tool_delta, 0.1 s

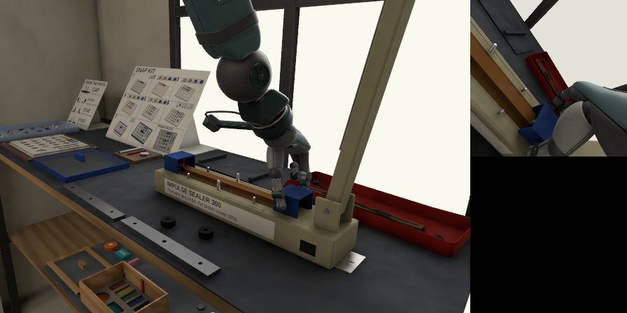R 109 227 541, 16 98 -14, 65 0 76, 45, tips 15 5 124, 16 87 126, 6 43 65. Base. Camera 310, 1 28 96, 100 -3 0

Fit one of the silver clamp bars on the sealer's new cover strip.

R500500500500500500502t500499500i499502500m500500506 B500500500
